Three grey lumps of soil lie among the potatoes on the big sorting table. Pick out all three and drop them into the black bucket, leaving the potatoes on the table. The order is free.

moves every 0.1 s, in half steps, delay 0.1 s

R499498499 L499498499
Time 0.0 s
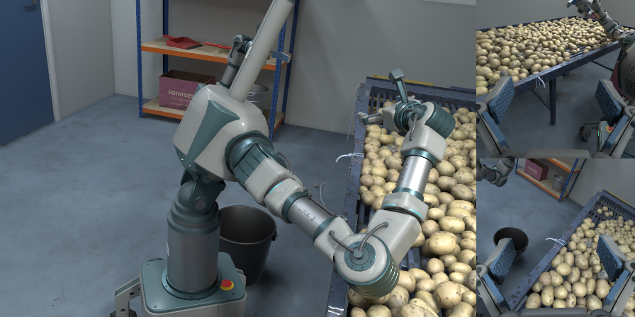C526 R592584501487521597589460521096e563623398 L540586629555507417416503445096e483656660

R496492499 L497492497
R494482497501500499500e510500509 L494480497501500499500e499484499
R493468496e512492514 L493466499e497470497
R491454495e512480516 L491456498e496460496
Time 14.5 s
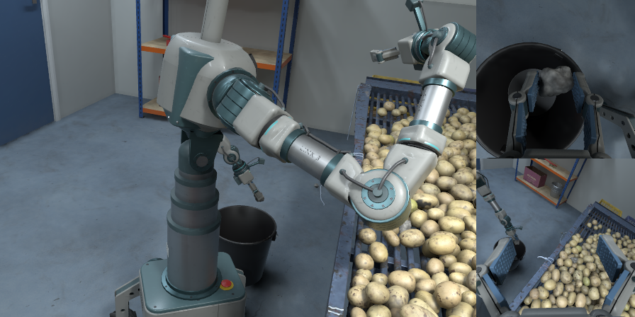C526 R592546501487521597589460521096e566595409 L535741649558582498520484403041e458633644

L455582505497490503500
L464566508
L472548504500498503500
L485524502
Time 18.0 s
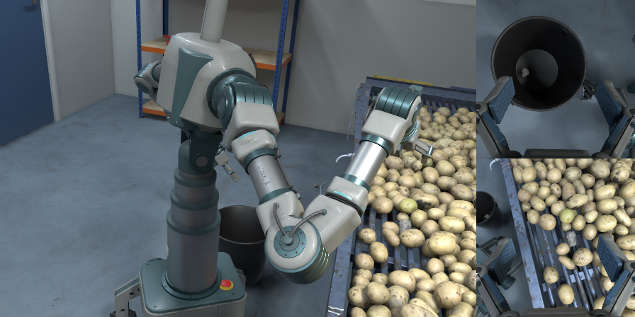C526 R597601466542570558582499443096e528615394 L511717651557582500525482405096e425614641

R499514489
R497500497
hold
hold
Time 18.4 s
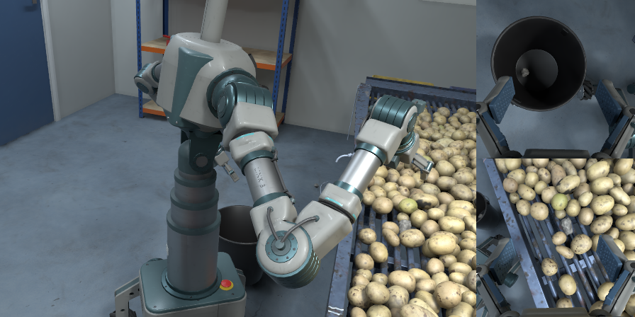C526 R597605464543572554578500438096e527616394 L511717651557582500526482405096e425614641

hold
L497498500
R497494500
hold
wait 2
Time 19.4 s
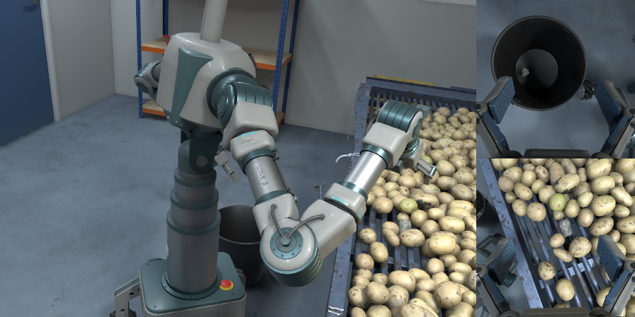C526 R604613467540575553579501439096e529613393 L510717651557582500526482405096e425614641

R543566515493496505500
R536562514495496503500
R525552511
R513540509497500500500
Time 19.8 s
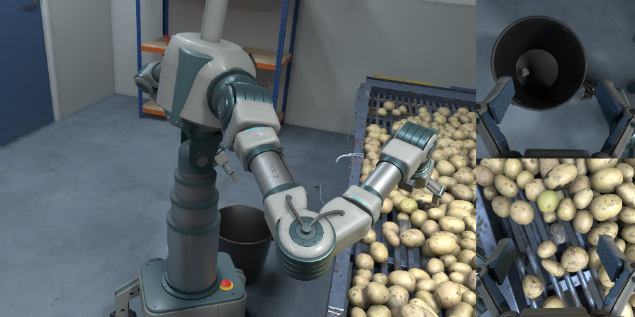C526 R611626469537578551581501441096e533609393 L510717651557582500526482405096e425614641

R503522505
hold
hold
hold
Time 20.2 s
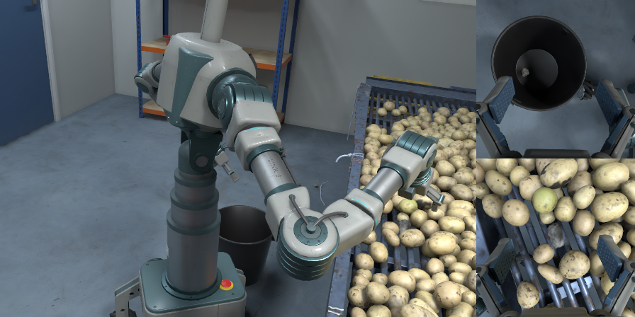C526 R611628470537578551581500441096e533609393 L510717651557582500526482405096e425614641

R506514511500494503460
R510530522497488506460
R511544523496486507460
R508550521496486507460
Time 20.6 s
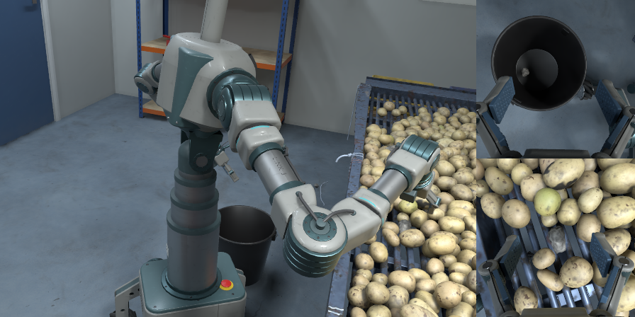C526 R613635474529581552585503448056e538608394 L510717651557582500526482405096e425614641

R505552512497490506474
R500548506497494503500
R499542501
R499534499
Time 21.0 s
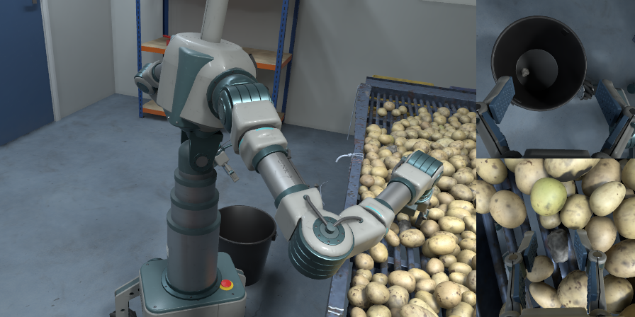C526 R614646476525582552587504451039e540612397 L510717651557582500526482405096e425614641

R499526499
R499518499
R499508499
hold
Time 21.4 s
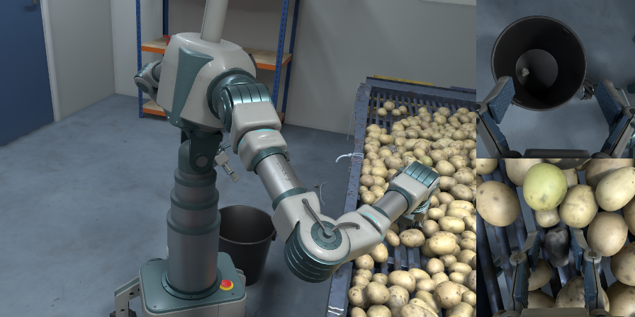C526 R614649475526582552587504451039e539614397 L510717651557582500526482405096e425614641

R497498500
R497498500500500500461
hold
hold
hold
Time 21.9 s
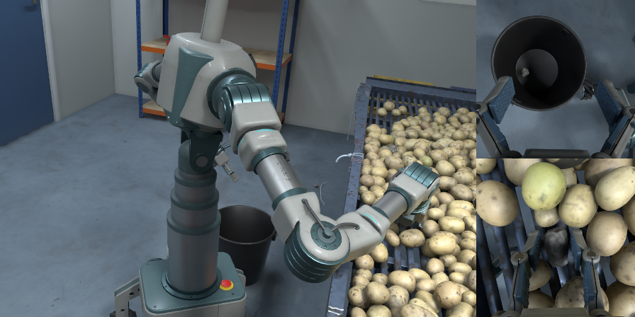C526 R614649475526582552587503451029e539614397 L510717651557582500525482405096e425614641

hold
hold
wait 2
R497478500
R497450500501500501500
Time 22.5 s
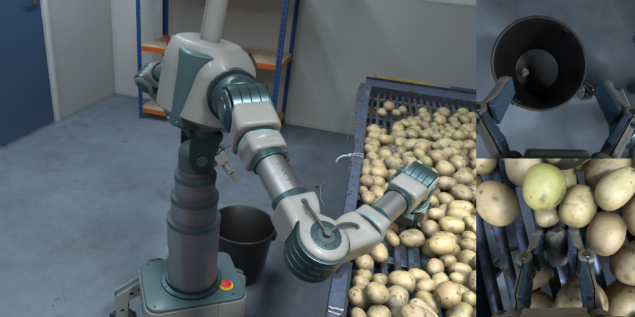C526 R614648475525582552587504451029e539613397 L510717651557582500526482405096e425614641

R499420499501502499500
R497404500501504499500
R495392509503508497500
R491392522505512494500
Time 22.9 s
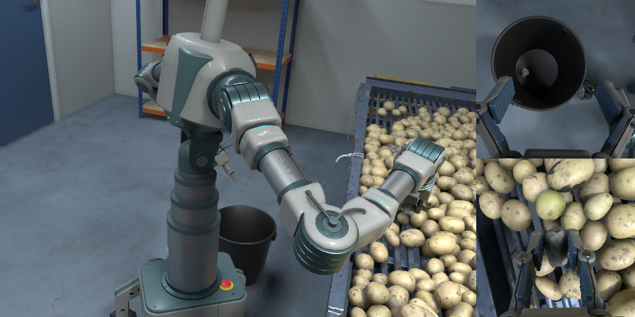C526 R614629476528581551585503448029e542606395 L510717651557582500526482405096e425614641

R483412543504514493500
R474438562504514493500
R475464567504512493500
R480482555504508496500
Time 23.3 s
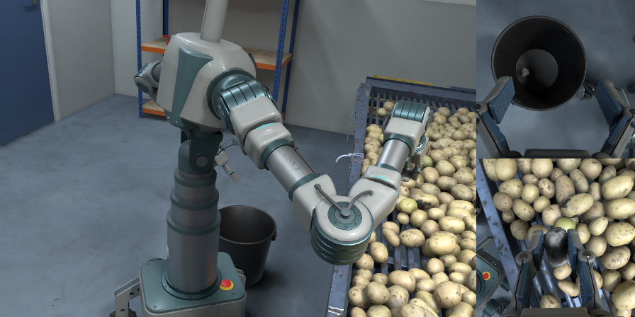C526 R609615488538578550579500439029e550605399 L510717651557582500526482405096e425614641

R486492531
hold
R499498499
hold
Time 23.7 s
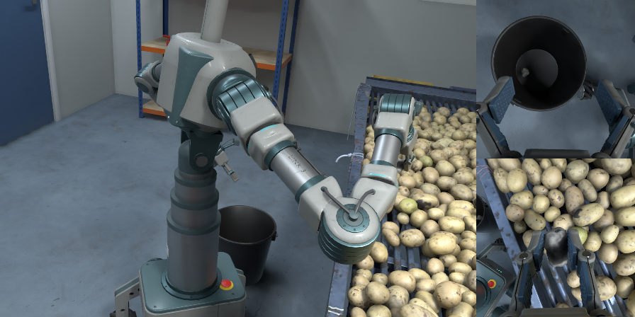C526 R608614492539577550579500438029e553607402 L510717651557582500526482405096e425614641

L499498499
B498503506
B496507515
B493513526
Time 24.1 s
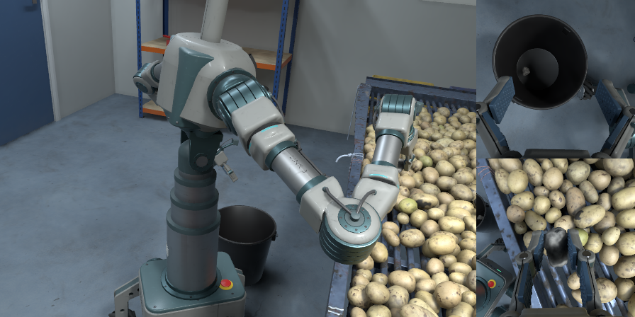C526 R608615495538577551580501440029e554607404 L507717652557582501528482406096e421614641

B489518537
B486522547
B483526556
B481529564
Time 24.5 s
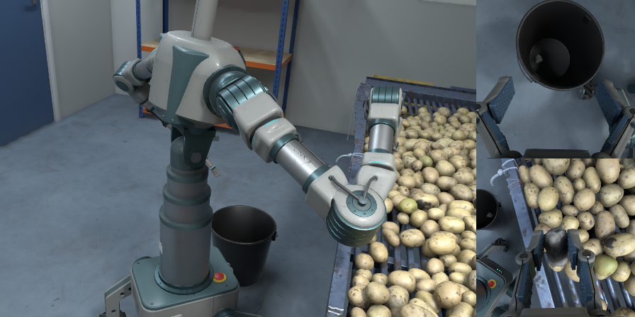C526 R600615524529577556588501453028e561608423 L475717663556582510542482411096e398614639

B479531570
B477534575
B476536579
B476536580
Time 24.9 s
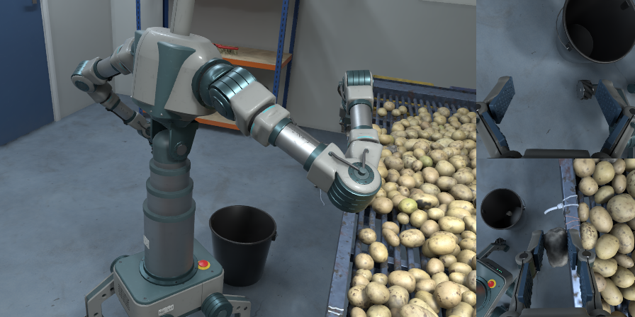C526 R585615557518577561596501472028e566607454 L435717669553582521559482421096e360614629

B475536580
B476535579
B477533574
B479531569
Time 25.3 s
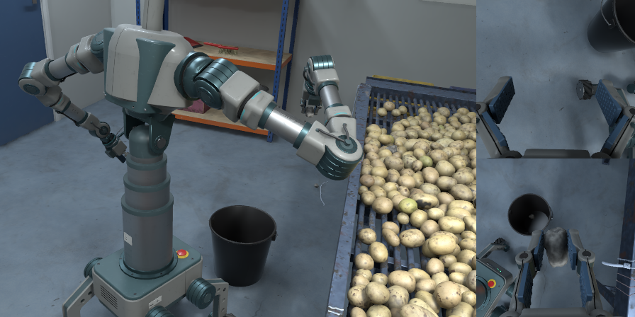C526 R558614592503578563600500495028e565607487 L387717666547582532575481437096e323614609

B481529563
B484526556
B486521547
B489517538
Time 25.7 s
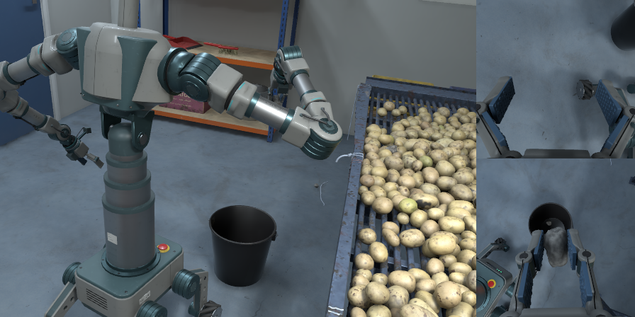C526 R535614613492578563599500512028e559607510 L353717657541582540585481451096e300614589

B493512526
B496507515
hold
hold
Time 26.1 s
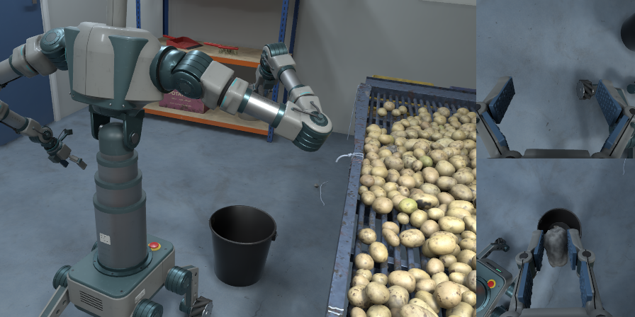C526 R527614619489577562599500517029e556607517 L343717653539582542588482455096e294614582

hold
hold
hold
R497522506
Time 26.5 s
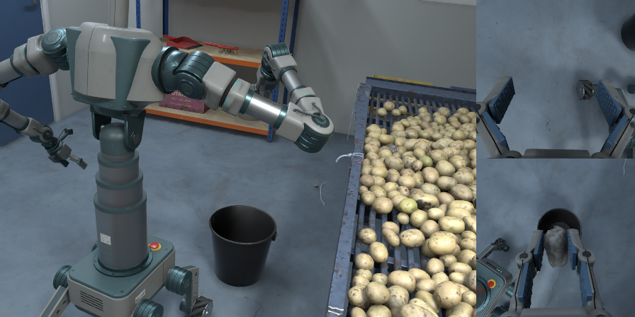C526 R527615619489577563599500517029e557607517 L343717653539582542588482455096e294614583

R498550511
R498572517500502500500
R498582520499502499500
R498592523
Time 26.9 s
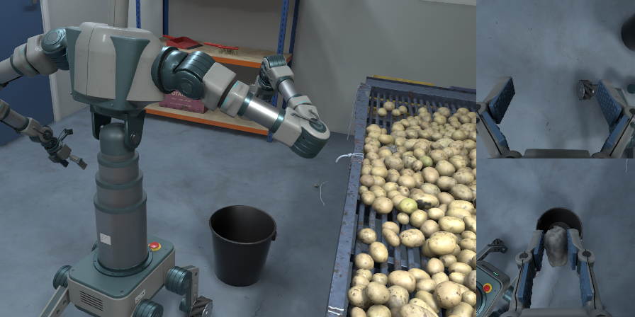C526 R527631623489578562599500516028e554614517 L343717653539582542588482455096e294614583

R497598524499502499500
R497600524
R497600524
R498600523500502500500
